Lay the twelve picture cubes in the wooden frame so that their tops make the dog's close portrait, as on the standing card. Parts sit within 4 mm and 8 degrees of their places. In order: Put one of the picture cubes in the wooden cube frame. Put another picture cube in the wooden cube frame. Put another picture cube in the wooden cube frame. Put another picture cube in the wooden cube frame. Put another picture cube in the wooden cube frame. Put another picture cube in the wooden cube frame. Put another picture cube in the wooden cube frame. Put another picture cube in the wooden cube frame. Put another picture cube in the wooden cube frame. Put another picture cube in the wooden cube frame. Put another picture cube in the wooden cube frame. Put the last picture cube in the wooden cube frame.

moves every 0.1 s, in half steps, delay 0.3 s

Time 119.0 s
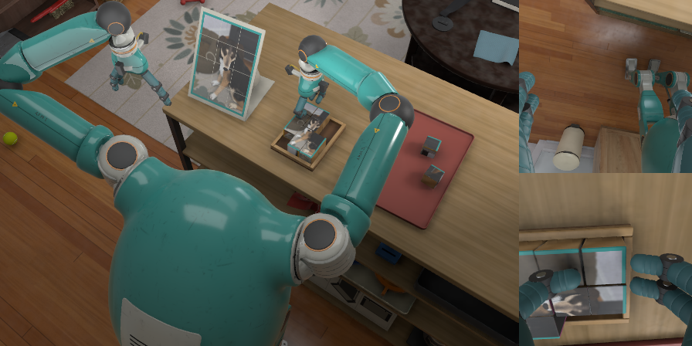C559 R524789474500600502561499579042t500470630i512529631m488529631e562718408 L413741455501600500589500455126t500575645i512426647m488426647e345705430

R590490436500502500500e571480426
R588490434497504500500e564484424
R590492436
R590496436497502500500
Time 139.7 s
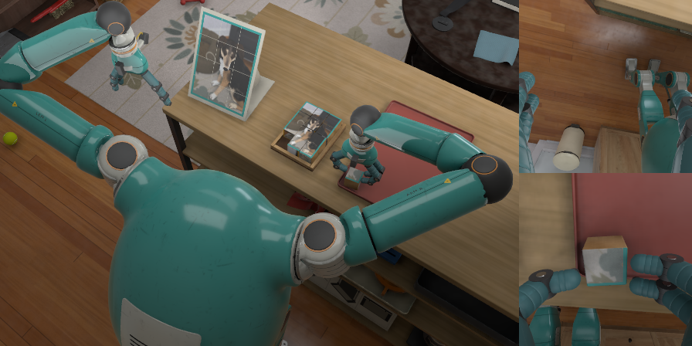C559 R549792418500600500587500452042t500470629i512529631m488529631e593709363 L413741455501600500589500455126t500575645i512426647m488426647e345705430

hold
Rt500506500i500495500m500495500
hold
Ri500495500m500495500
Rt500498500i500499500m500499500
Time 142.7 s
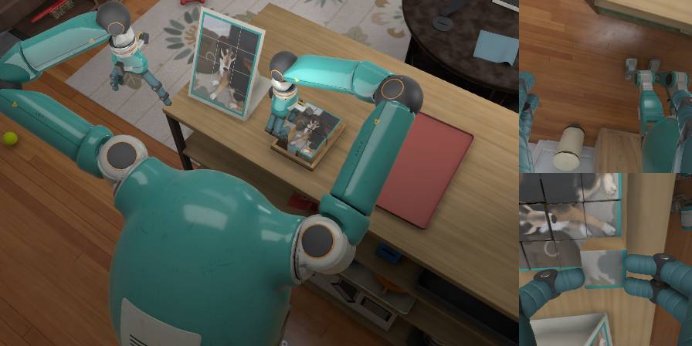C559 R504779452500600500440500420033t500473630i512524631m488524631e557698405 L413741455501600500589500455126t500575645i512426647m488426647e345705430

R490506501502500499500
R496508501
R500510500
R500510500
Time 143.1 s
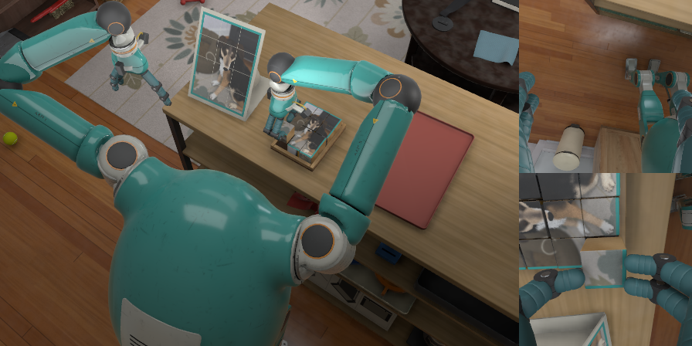C559 R502780452501600501440501420033t500473630i512524631m488524631e556698406 L413741455501600500589500455126t500575645i512426647m488426647e345705430

R500510500
R503510500
R506510500
R506510500
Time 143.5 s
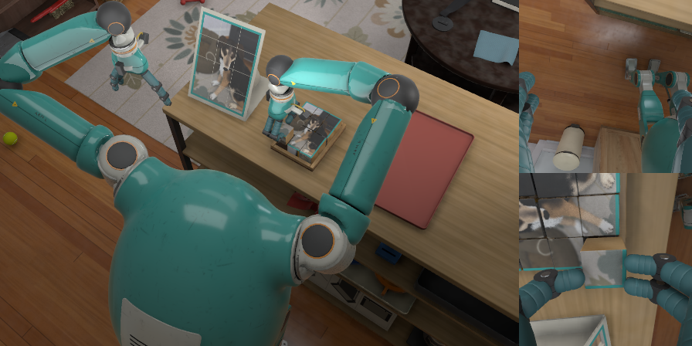C559 R502782452501600501439501420033t500473630i512524631m488524631e556699406 L413741455501600500589500455126t500575645i512426647m488426647e345705430

R504510502
R504510502
R504510502e500500500
R503512500e494498502
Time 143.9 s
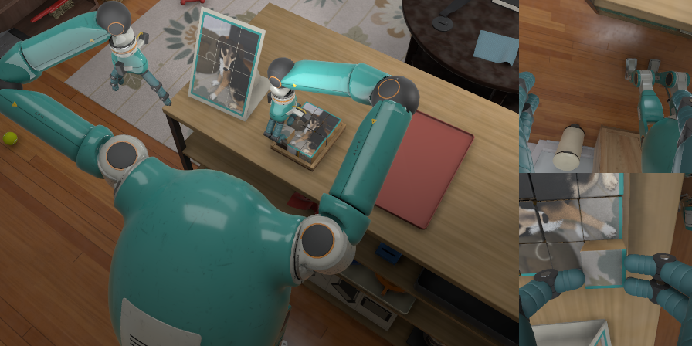C559 R503784452501600501440501420033t500473630i512524631m488524631e556701406 L413741455501600500589500455126t500575645i512426647m488426647e345705430

R500512500e497502503
R500510500
R500510500
R500512500
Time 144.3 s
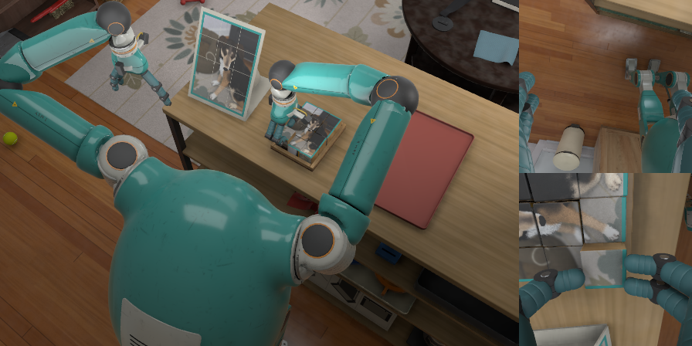C559 R504787452501600501440501420033t500473630i512524631m488524631e556701407 L413741455501600500589500455126t500575645i512426647m488426647e345705430

R499512498
R497510500
R497508500
hold
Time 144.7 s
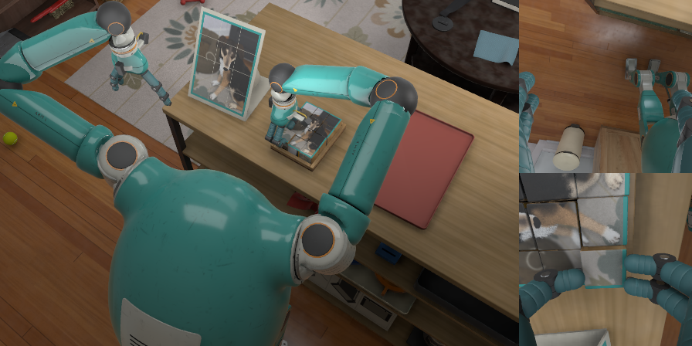C559 R503789452501600501439501420033t500473630i512524631m488524631e556702407 L413741455501600500589500455126t500575645i512426647m488426647e345705430

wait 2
R500500500t500504498i500497499m500497499
Rt500501500i500499500m500499500
Rt500498500i500501500m500501500
Rt500497500i500503500m500503500
Rt500495500i500505500m500505500
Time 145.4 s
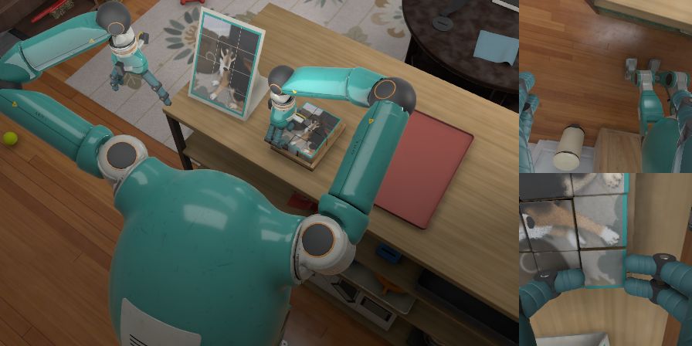C559 R503790452501600501440501420033t500473630i512524631m488524631e556703408 L413741455501600500589500455126t500575645i512426647m488426647e345705430

Rt500497500i500505500m500505500
hold
hold
hold
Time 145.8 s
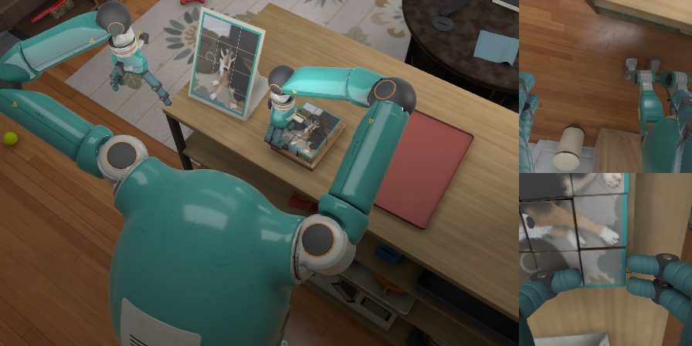C559 R503790452501600501440501420041t500470630i512528631m488528631e556703408 L413741455501600500589500455126t500575645i512426647m488426647e345705430

Rt500501500
R500498500
R500494500
R502474499499500498500
R502444496497500497500
R503422495495500494500
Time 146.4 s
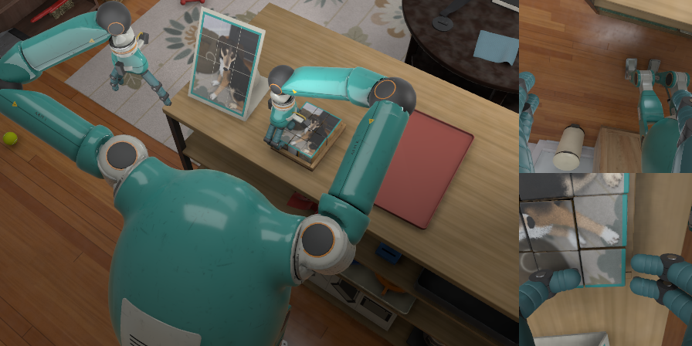C559 R503790452501600501439501420042t500470630i512529631m488529631e556703408 L413741455501600500589500455126t500575645i512426647m488426647e345705430

R506416492493502492500
R508416491492502491500
R508416491491502489500
R508414491491502489500
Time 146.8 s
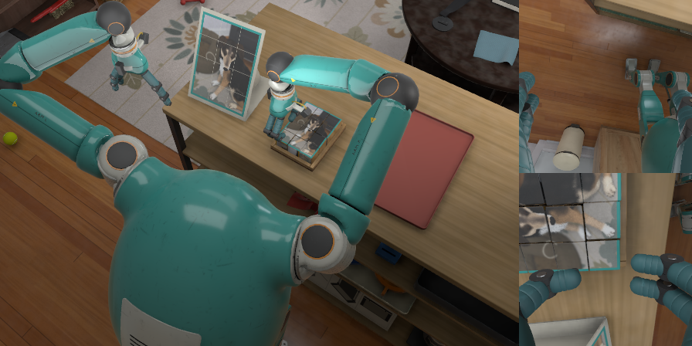C559 R504775451504600498439501421042t500470630i512529631m488529631e555695405 L413741455501600500589500455126t500575645i512426647m488426647e345705430

R508416491491502489500
R508424491492502491500e477462486
R505442493493500492500
R503462495495500494500
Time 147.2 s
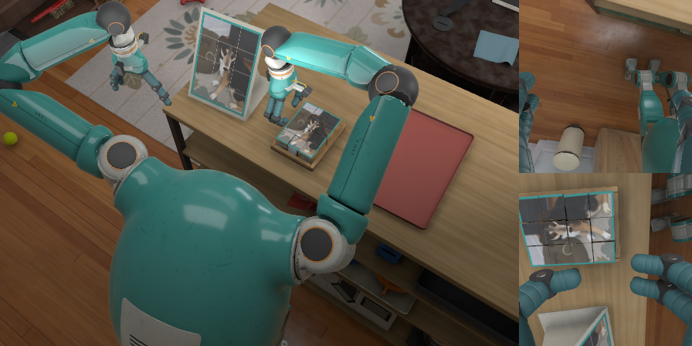C559 R506754448512599490438500422042t500470630i512529631m488529631e552687402 L413741455501600500589500455126t500575645i512426647m488426647e345705430

R502482499
hold
hold
hold
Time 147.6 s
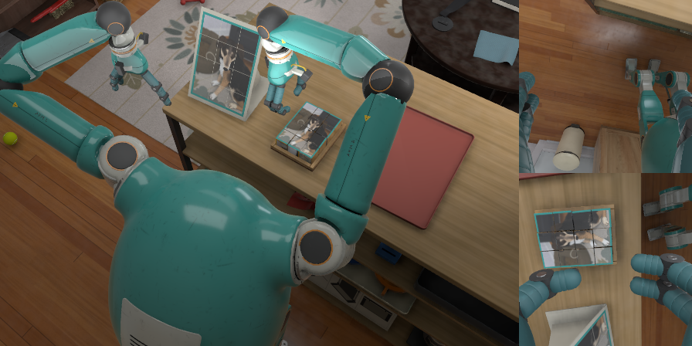C559 R507746447515598488438500422042t500470630i512529631m488529631e549682400 L413741455501600500589500455126t500575645i512426647m488426647e345706430

hold
hold
hold
hold
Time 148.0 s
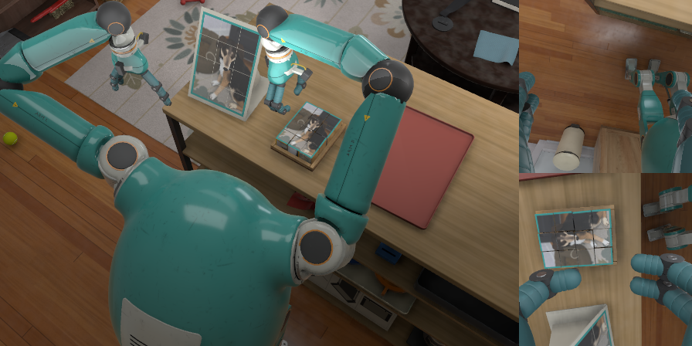C559 R507747447515598488438500422042t500470630i512529631m488529631e548682400 L413741455501600500589500455126t500575645i512426647m488426647e345706430

hold
hold
hold
hold
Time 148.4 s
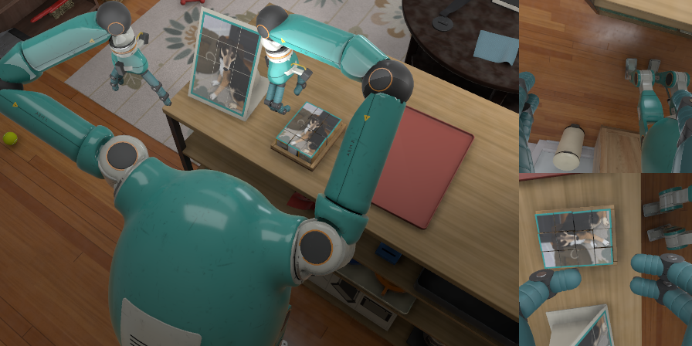C559 R507747447515598488438500422042t500470630i512529631m488529631e548682400 L413741455501600500589500455126t500575645i512426647m488426647e345706430

done
